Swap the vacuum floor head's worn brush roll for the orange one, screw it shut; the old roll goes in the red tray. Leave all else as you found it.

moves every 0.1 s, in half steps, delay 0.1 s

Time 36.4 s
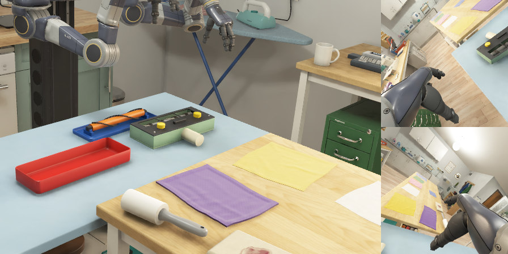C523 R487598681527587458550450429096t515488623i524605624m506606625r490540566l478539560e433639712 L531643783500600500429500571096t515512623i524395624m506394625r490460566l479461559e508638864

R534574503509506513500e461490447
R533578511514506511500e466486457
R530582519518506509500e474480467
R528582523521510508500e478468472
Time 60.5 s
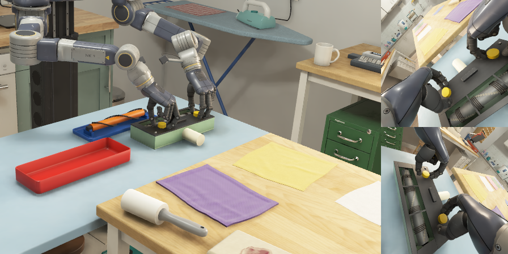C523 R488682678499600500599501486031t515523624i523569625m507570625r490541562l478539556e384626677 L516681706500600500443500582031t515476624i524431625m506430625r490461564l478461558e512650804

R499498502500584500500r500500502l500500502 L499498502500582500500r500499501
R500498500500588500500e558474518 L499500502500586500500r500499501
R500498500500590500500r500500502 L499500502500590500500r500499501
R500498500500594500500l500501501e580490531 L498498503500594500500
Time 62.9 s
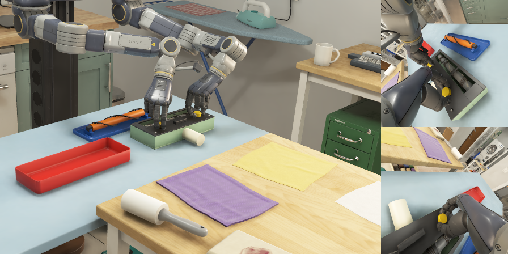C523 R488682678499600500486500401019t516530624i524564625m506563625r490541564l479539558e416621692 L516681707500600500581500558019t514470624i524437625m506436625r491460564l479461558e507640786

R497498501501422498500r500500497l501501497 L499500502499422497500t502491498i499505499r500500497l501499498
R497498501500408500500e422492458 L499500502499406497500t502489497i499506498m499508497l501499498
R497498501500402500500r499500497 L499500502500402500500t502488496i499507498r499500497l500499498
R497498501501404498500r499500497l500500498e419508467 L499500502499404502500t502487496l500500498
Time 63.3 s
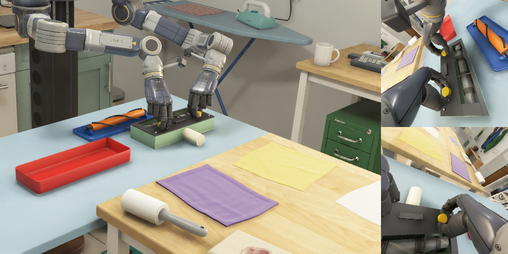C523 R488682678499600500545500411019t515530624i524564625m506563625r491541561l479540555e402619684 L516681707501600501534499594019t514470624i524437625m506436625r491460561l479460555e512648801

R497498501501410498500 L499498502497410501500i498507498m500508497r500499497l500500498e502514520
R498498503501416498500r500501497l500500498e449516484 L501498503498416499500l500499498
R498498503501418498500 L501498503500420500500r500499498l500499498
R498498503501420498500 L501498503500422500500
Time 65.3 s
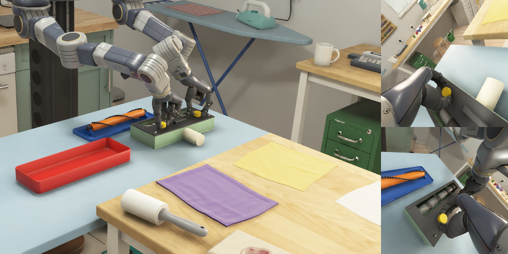C523 R488681678500600500540500591019t515530624i524563625m506563625r490543556l478542550e417631692 L516681706500600500405500469019t514471624i524438625m506437625r490457556l478458551e497644775

R495498504500510500500t500499500i500501500m500501500r500499500 L499498502500510500500t500501500i500499500m500499500
R495498504500518500500t500497500i500503500m500503500 L498498503500520500500t500503500i500497500m500497500
R496498502500534500500t500497500i500504500m500504500 L498500503500534500500t500504500i500496500m500496500
R496498502500554500500t500497500i500504500e425516457 L499500502500552500500t500504500i500493500m500494500r500501502l500501501
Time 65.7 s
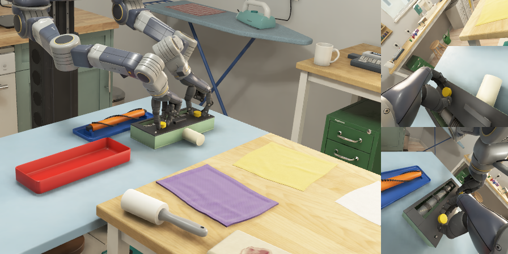C523 R488681678500600500550500587023t514527624i524565625m506566625r490542556l478542550e412632689 L516681707500600500402500479024t515474624i524436625m506435626r490457556l478458551e498645776

R496498502498568499500m500503500r500499502l500499501 L499498502500568500500t500502500i500495500r500501504l500502503e539510558
R498498503498582499500t501498500r500499503l500499503 L498498503499582502500l501502506
R500498504500592500500i500501500r500499507l501498506 L500500504499590502500r500501506l500501503e541514578
R501498506501590498500m500501500r500499506l501499504 L501498503500588500500
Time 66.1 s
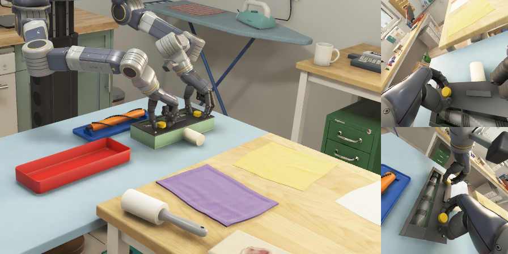C523 R488681677499600499588501547029t515525624i524569625m506569625r490541558l478541552e394635681 L516681707500600500406500533032t514477624i524430625m506430626r490459560l478460555e506647788

R501498506501582498500e458466488 L501498503500582500500r500500503l500500502
R501498503501578498500r500500502l500500502 L499498502499578502500t501500500r500500502
R499498502501578498500r500500502 L499498502499576502500r500500502e513506546
R500498504500578500500r500500502e515468502 L499500502498576499500l501500502
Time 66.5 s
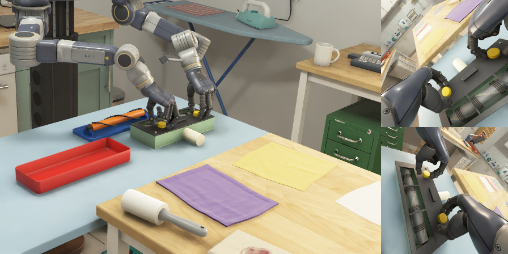C523 R488681678499600500599500488030t515524624i524569625m506570625r490540563l478540556e384629677 L516681707500600501442499582032t515477624i524430625m506430626r490459564l478460557e512650802

R501498503500580500500i500501500r500500502l500500502 L501500503498578499500r500500502
R501498503500584500500e546474513 L501498503500582500500
R499498502500588500500r500500501 L501500503500588500500l500501501
R500498500500592500500l501500501e577484528 L499498502500592500500
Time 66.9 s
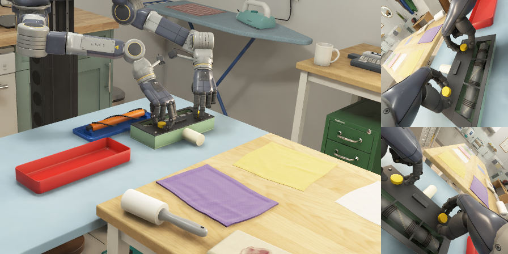C523 R488681678499600500575500433031t515524624i524570625m506570625r490540566l478540559e389622679 L516681707500600501498499600032t515477624i524430625m506430626r490459566l479460559e513650808

R500498500500596500500 L497498501500594500500
R500498500500598500500l501499501 L496498502500596500500
R499500502500592500500e586508547 L496498502500592500500
R498500503500580500500 L497498501500580500500
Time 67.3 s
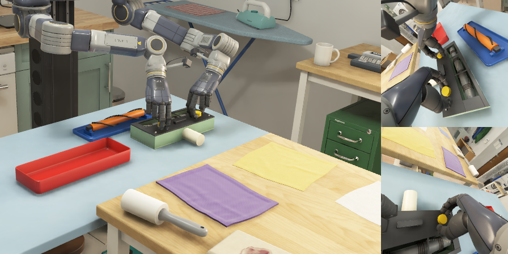C523 R488681678500600500513500401031t515524624i524570625m506570625r490540566l479539560e406620685 L516681707500600501563500577032t515477624i524430625m506430626r490459566l478461560e511647798

R495498504500564500500 L496498502498562499500
R495500504502536501500 L496498502498534499500
hold
hold
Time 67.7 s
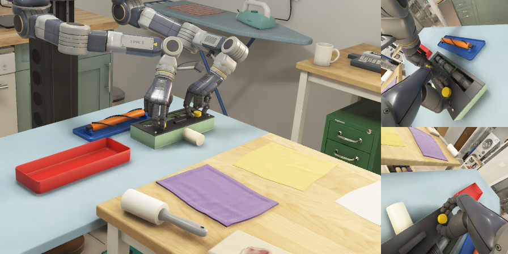C523 R488681678500600500475500403031t515524624i524570625m506570625r490540566l479539560e417622693 L516681707500600500587500549032t515477624i524430625m506430626r490459566l478461560e506638783

hold
Rt500505500i500496500m500495500 Lt500495500i500505500m500506500
R499498502500498500500 L496500502500498500500
R499498502500496500500i500496500 L496500502500496500500i500505500m500506500
R497498501t500504500i500496500m500495500 Lt500496500i500505500m500506500
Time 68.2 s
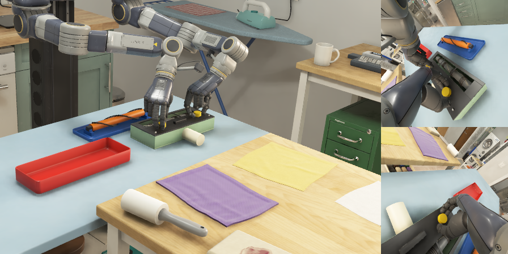C523 R488681678500600500476500403025t515527624i524567625m506566625r490540566l479539560e417622693 L516681707500600500587500549025t515473624i524433625m506434626r490459566l478461560e506638783

R497498501498496499500t500504500i500496500m500501500 L497498501500496500500t500501500i500505500m500506500
R497498501500494500500t500499500i500496500m500501500 L497498501500494500500i500506500m500501499
R497498501500492500500t500504499i499499500m500498499l500500499 L498498503500492500500t500496499i499501499m500503498
R499500502500484500500t500510497i499497499m500494498r500500497l500500498 L498498503500484500500t501489498i499502499m500504498r500500498l501500499
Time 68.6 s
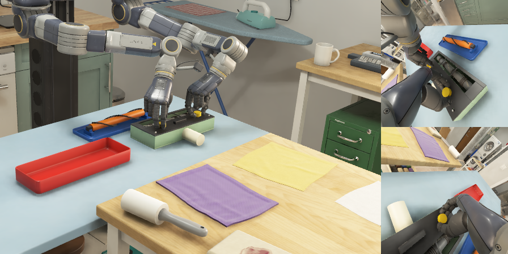C523 R488681678500600500479500402022t515528625i524565626m506566625r490540566l479539560e416622692 L516681706500600500585500552021t515474625i525438626m507437626r490459566l478461560e506639784

R499500502500464500500t500509498i499498499m500495499l501500497e476490482 L501500503501464498500t501484496i498504498m499507497r500500497l501500497
R497498501500442500500t500507498m500497499r500500497 L499498502500440500500t501489498m499506498e526534564
R497498501500420500500t500507498m500497499r500500497l501501497 L499498502500418500500m499507498r500500497l501500497
R497498501500406500500t500509498i500496499m500496499r500500497e421500457 L499498502498406499500t501489497i499506498r500500497l501500497
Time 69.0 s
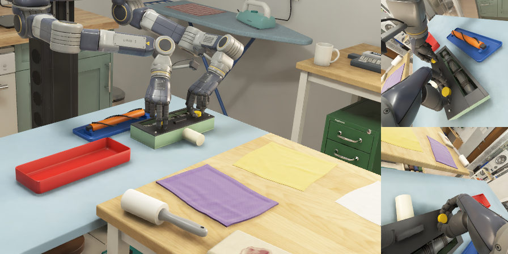C523 R488681678499600500506500400019t516530624i524565625m506564625r490540563l479539557e410620688 L516681707500600501568499573019t515471624i524437625m506437626r490459564l479461557e510644793

R499498502501404498500t499510497m500495498l500500498 L499500502498402499500t501488496i499507498m500508497
R499498502501406498500t499512496i499495498m500494498r500500497l500500498e424508471 L499500502500404500500t501486496i499508498m500509497r500500497l500500498e504522538
R499498502501412498500t499513496i499494498l500500498 L499498502499410502500l500500498
R499498502501416498500r500501497l500501498e452510486 L499498502499414502500r500499497
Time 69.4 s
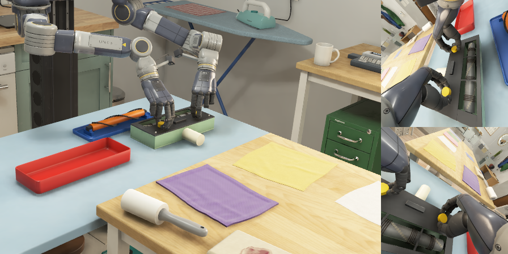C523 R488681678499600500569500428019t516530624i524564625m506564625r490540560l479539554e393621680 L516681707501600500504499600018t515471624i524437625m506437626r490460561l479461554e513650807

R499498502501420498500t499512497l500501498 L499500502500418500500l500499498
R499496502500422500500i499495499 L499498502500422500500
R499498502500424500500 L499498502500422500500r499499498
R498498503500422500500r500501499l500501499e512546503 L499498502500422500500e484486447
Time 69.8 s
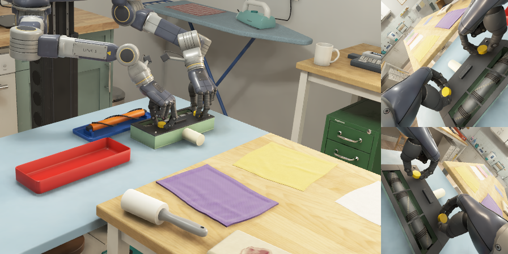C523 R488681678499600500598501480018t516530624i524564625m506564625r490541557l478541552e384625677 L516681706500600500446500584018t515471624i524438626m506437626r490459558l479460552e513651804

R498498503498420499500 L499498502500420500500l500499499
R500498504498416499500 L499498502500416500500
R498498503500410500500r499501499 L499498502500410500500t500486496r500499499e464484423
R500498504500408500500 L499498502500408500500
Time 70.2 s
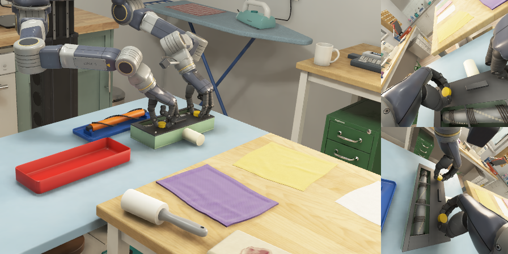C523 R488681678500600500592501538019t516530624i524564625m506564625r490542557l478542551e389634679 L516681706500600500408500538018t515471624i524438626m506438626r490458557l478459551e508649792

R500498504500418500500 L499498502500420500500
R498498503500432500500 L498498503500432500500
R497498505498450499500 L498498503500450500500
R498498506497476501500 L498498503500476500500
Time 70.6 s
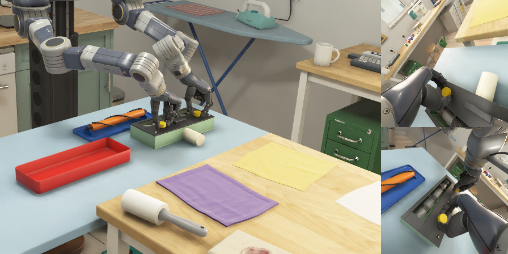C523 R488681678500600501554499584018t516530624i524564625m506563625r490542556l478542551e409633687 L516681706500600500402500479018t514471624i524438625m506437626r490457556l478459551e499645777

hold
R497498505
hold
hold
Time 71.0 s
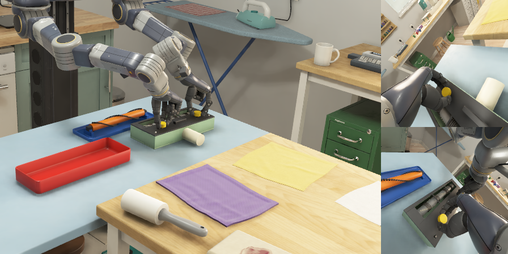C523 R488681678500600500545500589018t515530624i523563625m506563625r490542556l478542551e414632690 L516681706500600500405500468018t514471624i524438626m506437626r490457556l478459551e497645775

Rt499507498i500498499m500497499 L498498503500502500500t501492498i499504499m500505498
R497498505498506499500t500501500i500499500m500499500 L498498503500506500500t500499500i500501500m500501500e505494503
R498498503498516499500t500499500i500502500m500501500 L498498503500514500500t500501500i500499500m500499500
R496498502499528502500t500498500i500503500m500503500e465504478 L499498502500526500500t500503500i500497500m500497500
R497500501499548502500t500497500i500505500m500505500 L499500502500548500500t499504500i500496500m500496500
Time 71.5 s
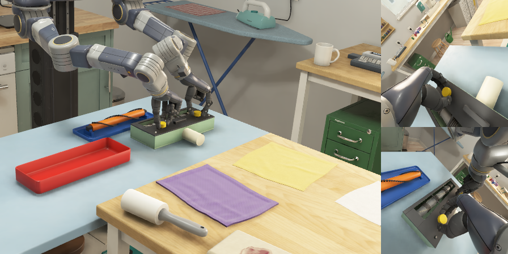C523 R488681678500600500550500587021t515527625i524564625m506563625r490542556l478542551e411633688 L516681706500600501404500473021t515472625i524437626m506436627r490457556l478459551e498644776

R497500501498568499500t501497500 L499500502499568502500t500505500i500493500m500492500r500501502l500501502
R497498501498584499500m500504500r500500501e409508464 L501498503499584502500t500502500i500495500m500494499r500501504l500501503e546514574
R496498502500592500500i500501500r500498503l500499501 L500498504500592500500m500497499l501502504
R498496503500588500500t500499500i500501500r500498506l501498505 L500498504498590499500m500500499r500501506l501501505
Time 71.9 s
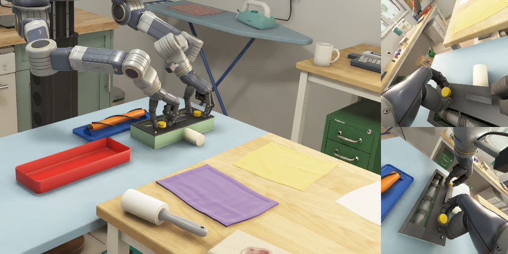C523 R488681678499600499584501554029t515524625i524568625m506568625r490542556l478542551e394635680 L516681706500600500402500521032t514477624i524430626m506429626r490458558l478460553e506647787

R500498504501582498500l500499504e463462488 L500500504499582502500m500501500e525512565
R501498503501578498500l500499503 L501500503499578502500r500501505l500500503
R501498503500576500500r500500502l501498503 L499498502500576500500m500501500r500500502l500500502
R501498503500576500500r500500502l501499503 L499498502500576500500r500500502l500500502
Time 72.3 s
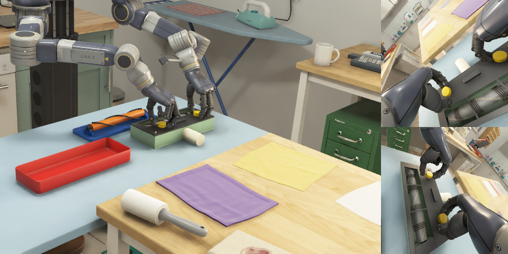C523 R488681678499600500600501495031t515524625i524569625m506570625r490540562l478540555e384627677 L516681707500600500434500575031t514476624i524430626m506430626r490460564l479461558e512650802

R501498503501578498500 L501500503500578500500e507502526
R499500502501582498500r500500502 L501500503500582500500
R499498502500586500500r500500502l500500502 L501498503500586500500
R500498500500590500500 L499498502499590502500
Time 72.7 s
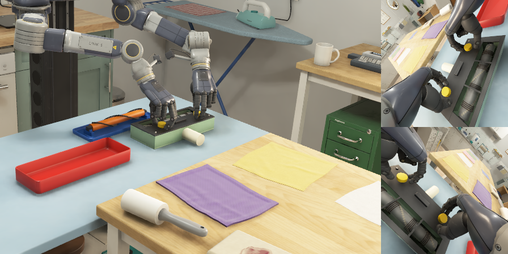C523 R488681678500600500581500441031t515524625i524569625m506570625r490540564l479539558e389618679 L516681707500600501487499599031t514476624i524430626m506430625r490460566l478461559e513651807

R500498500500594500500 L499498502500594500500
R499500502500596500500e587502541 L497498501498598499500
R499500502499592502500 L496498502497594501500
R497498501499582502500 L496498502498582499500
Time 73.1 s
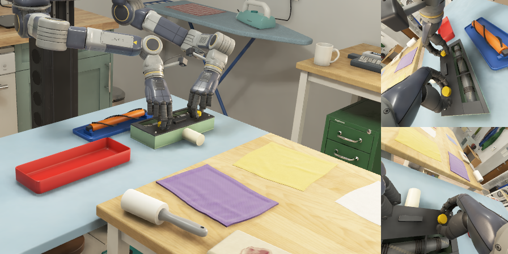C523 R488681678500600500524500403031t515524625i524569625m506570625r490540566l478539560e405617685 L516681707500600501554499584031t514476624i524430626m506430625r490459566l478461559e511647798

R496500502500568500500 L497498501500566500500
R495500504500540500500 L497498501500540500500
L496498502
hold
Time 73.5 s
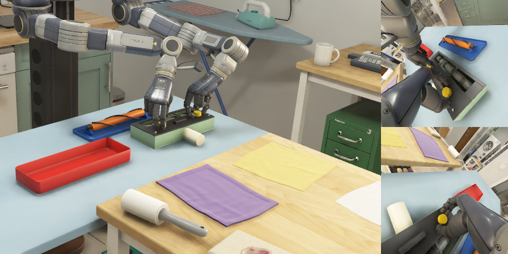C523 R488681678500600499476499403031t515524625i524569625m506570625r490540566l478539560e417620693 L516681706499600500587501549031t514476624i524430626m506430625r490459566l478461559e505638783

hold
hold
hold
R500500500
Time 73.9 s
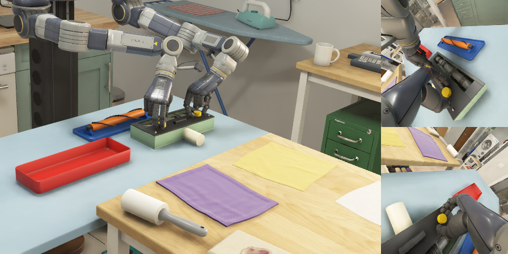C523 R488681678500600499476499403031t515524625i524569625m506570625r490540566l478539560e417620693 L516681707500600500587500549031t514476624i524430626m506430625r490459566l478461559e505638783

hold
hold
R497498501
Re505496503
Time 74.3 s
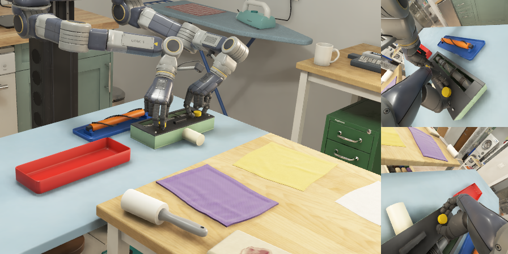C523 R488681678500600499476499403031t515524625i524569625m506570625r490540566l478539560e418621693 L516681707500600500587500549031t514476624i524430626m506430625r490459566l478461559e505638783

hold
Rt500506500i500496500m500495500 Lt501495500i500507500m500505500
L496498502
R497498501500498500500m500495500 L496498502500498500500t500495500i500507500m500505500
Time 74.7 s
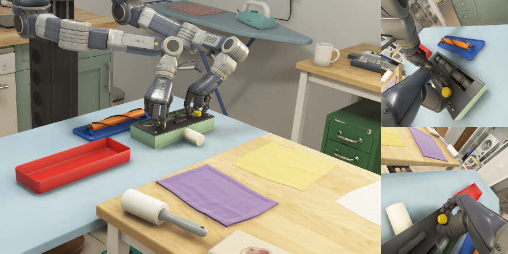C523 R488681678500600499476499403026t516526625i524567625m506567625r490540566l478539560e418620693 L516681707500600500587500549026t515474624i524433626m506432626r490459566l478461559e505638783

R497498501500496500500t499501500i500496500m500495500 L496498502500496500500t500495500i500507500m500505500
Ri500496500m500495500 L496498502500496500500t500501500i500502500m500505500
R497498501500496500500m499500500 L496498502500496500500t500497499i499503499m500501499
R496500502500492500500m500501499 L498498503500494500500t501491498i499505498m500503498r500500499l501500499
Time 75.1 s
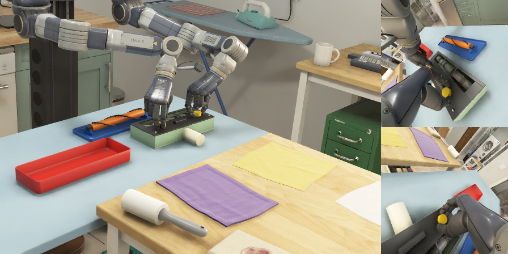C523 R488681678500600499478499402021t515527625i524563625m507563626r490540566l478539560e417620693 L516681707500600500586500551021t515473625i524438626m506437626r490459566l478461559e506639784

R498500503500490500500t500508498m500497499l501501499 L498498503500490500500t502485496i499507497m500504497r500500497l501500497
R499498502500476500500t501513497i499496499m500493498r500500497l501501498 L499498502499474497500t502488497i499506498e515516529
R497498501501452498500t500510498i499497499m500495499l501500497 L499498502499452497500i499507498m500505498r500500497
R497498501501430498500t500511497i499496498m500495498l501500497e439488461 L497498501500430500500r500500497l501500497e526534571
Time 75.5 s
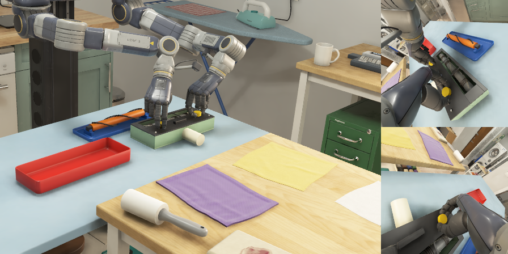C523 R488681678499600500493500400020t516528625i524563625m506563625r490540564l479539558e415619691 L516681707501600500577499564019t515471624i524438626m506436625r490460563l479461557e508641788

R497498501500412500500i499495498m500495498r500500497 L499498502500412500500t502488497i498509498m500506499
R496498502500404500500t500512497m500494498l501500498e417498459 L499498502500404500500t502487497r500500497
R496498502500404500500t500514496i499494498m500493497r500500497l500500498 L499498502499404502500t502487496i498509497m499507497r500500497l500500498e505530548
R497498501500408500500t499515496i499493498r500500497l500500498 L499498502497410501500t502485496
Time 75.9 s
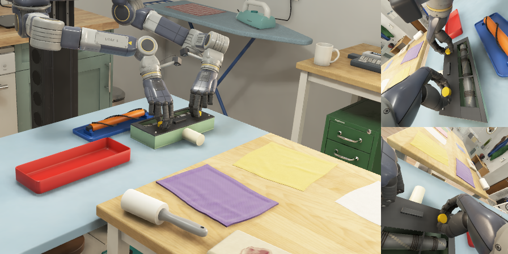C523 R488681678499600500556500417019t517529625i523564625m506563625r490540561l479539555e399617682 L516681707500600501523499597018t514471624i524438626m507437626r490460560l479461554e513648804

R497498501503414499500i499492498m499492497l500500498e445512482 L499498502498416499500r500499497l500499498
R496498502503420499500r500501497l500501498 L499498502500420500500m500506498
R498498503501424498500t498513496l500501498 L499498502500422500500t503485496
R499498502501424498500 L499498502500424500500
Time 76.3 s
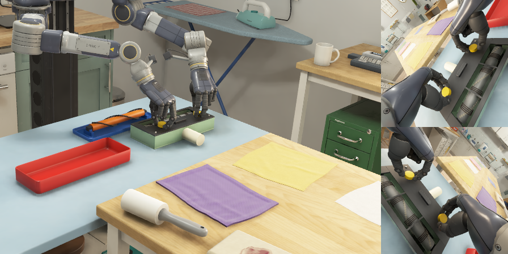C523 R488681678499600500594501466019t517530624i524564625m506563625r490540558l479540553e386620678 L516681707500600500462500592018t514470624i524438626m506437625r490459557l479460552e513651807

R497498501500424500500e502550501 L499498502500424500500r499499499l500499499e490488456
R497498501500422500500t499512496i499493498r500501499l500501499 L499498502500422500500
R498498503500420500500t499513496i499492498 L499498502500420500500
R496498502502414501500r500502499l500501499 L499498502500416500500i498509497r500498499l500499500e471484427
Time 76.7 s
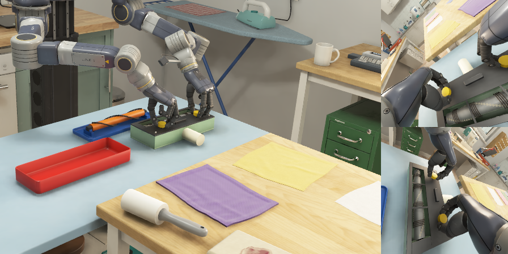C523 R488681678500600500597500523019t516530624i524564625m506563625r490541557l478541551e385630678 L516681706500600500418500557018t514470624i524438626m506437625r490458556l479459551e511649799

R496498502500408500500 L499498502500410500500
R496498502500412500500t498512497i499493498 L499498502500412500500
R496498502500426500500t498509498i499495499m501494498 L499498502500426500500
R498498503499438502500 L499498502500440500500
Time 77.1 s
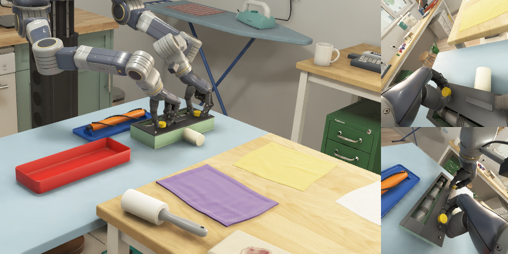C523 R488681678500600501564500577019t515529624i524563625m505563625r490543556l478542551e401634683 L516681706500600500400500496018t514471624i524438626m506437625r490457556l478458551e503647783

R496498502497458501500 L498498503500460500500
Le491490485
hold
R496498502500500500500
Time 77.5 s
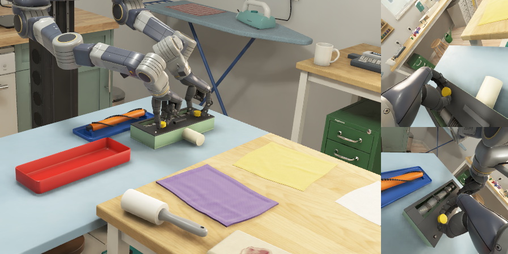C523 R488681678500600500544500590019t515529625i524563625m507563626r490543556l478542551e414631690 L516681706500600500404500472018t514471624i524438626m506437625r490457556l478458551e498645776

Rt500512497i499495498m499493497
hold
Rt500510497
hold
Rt500507498i500497499m500496498 Lt503490497i499506498m500504498
R496498502500502500500t500502500i500499500m500499500 L499498502500502500500t501498500i500501500m500501500
R496498502500508500500t500499500i500501500m500501500 L499498502500506500500t500501500i500499500m500499500
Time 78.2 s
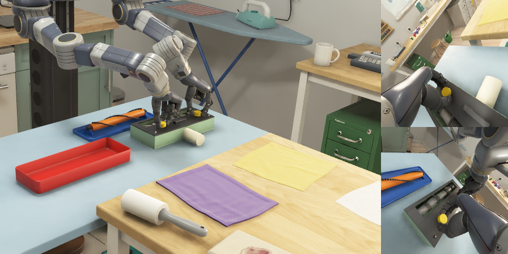C523 R488681678500600500544500590019t515529624i524563625m506563625r490543556l478542551e414631691 L516681706500600500404500473018t514471624i524438626m506437625r490457556l478458551e498644776

R496498502498516499500t500497500i500502500m500502500 L499498502500516500500t500502500i500498500m500498500
R496500502498530499500t500496500i500504500m500503500 L499498502500530500500t500503500i500496500m500496500
R496500502500552500500t500495500i500505500m500505500r500500501l500500501e429516462 L499498502500552500500t500505500i500493500m500494500r500501501l500500501
R498498503500572500500t500497500m500505500r500500503l500499504 L498498503500572500500r500502503l501502503
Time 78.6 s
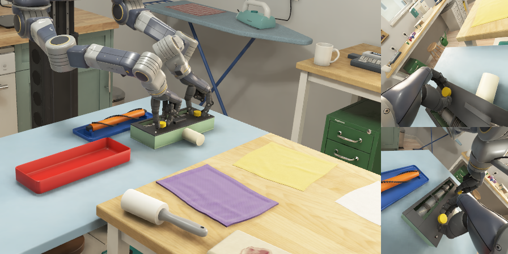C523 R488681678500600499555500584025t515526625i524566625m506566626r490543556l478542551e408633686 L516681706500600500401500485023t515473625i524436626m506434625r490457556l478458551e500645779

R498498503500586500500m500503500r500499503l500499503e411504465 L498498503498584499500t500502500m500498500r500502507l501503504e544512573
R500498504500592500500r500498507l501498505 L498500503500590500500i499499500r500500505l500501503
R500496504501588498500r500499504l500500503 L500498504500586500500r500501503l501502503
R500496504501582498500t500501500r500500504l500500503e463462488 L501498503499580502500r500500502l500500504e522510562
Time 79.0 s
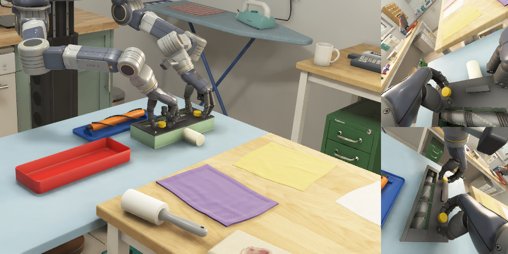C523 R488681677499600499593501537032t515523625i524570625m506570626r490541560l478540554e389634679 L516681706500600501410500544032t514477625i524430626m506430625r490459561l479461555e509648793

R500498504501578498500r500500502l500500502 L499500502499578502500r500500502
R500500504501576498500 L499498502500576500500r500500502l500499503
R501498503500576500500r500500502l501500501 L501498503500574500500r500500502
R501498503500580500500r500500502l501500501 L501498503500578500500e504502519
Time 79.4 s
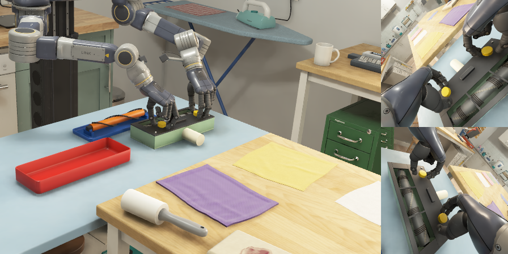C523 R488681678500600500598500479031t515524625i524570625m506570626r490541564l478540558e384625677 L516681707500600501450499587032t514477625i523430626m506430625r490459564l478461559e513650805

R499498502500584500500 L501500503500582500500r500501501
R500498500500588500500r500499501 L499498502499586502500r500501501
R500498500500592500500l500499501 L497500501499590502500
R500500500500594500500 L497498501498592499500
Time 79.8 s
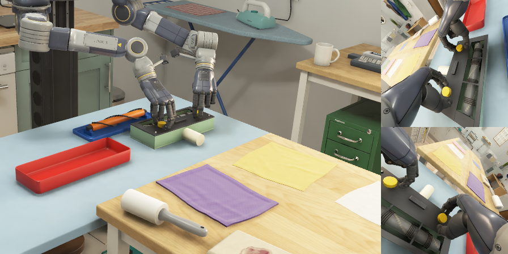C523 R488681678499600500568500426031t515524625i524570625m506570626r490541566l479540559e393618680 L516681707500600501508499600032t514477625i523430626m506430625r490460566l479460559e513651806

R499500502500596500500e589508542 L499498502498596499500
R498500503500592500500 L496498502500590500500
R496500502500582500500e573512546 L496498502500580500500
R496500502500562500500 L496498502498562499500
